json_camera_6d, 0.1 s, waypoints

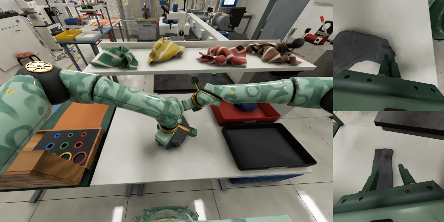R 91 -33 591, -35 12 93, 84 -39 37, 55. L 11 134 487, 2 65 76, -56 64 -52, 6. Base. Head -3 48. Camera 505, 0 -67 -74
{"right": {"position": [0.091, -0.033, 0.591], "rotation": [-0.409, -0.912, -0.042, 0.841, -0.394, 0.370], "gripper": 0.055}, "left": {"position": [0.011, 0.134, 0.487], "rotation": [0.826, 0.420, -0.377, -0.564, 0.638, -0.525], "gripper": 0.006}, "base": [0.000, 0.000, 0.000], "head": [-0.051, 0.836]}

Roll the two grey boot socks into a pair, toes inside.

{"right": {"position": [0.090, -0.033, 0.591], "rotation": [-0.409, -0.912, -0.042, 0.841, -0.394, 0.370], "gripper": 0.056}, "left": {"position": [0.005, 0.126, 0.482], "rotation": [0.826, 0.420, -0.376, -0.564, 0.635, -0.529], "gripper": 0.004}, "base": [0.000, 0.001, 0.000], "head": [-0.054, 0.838]}
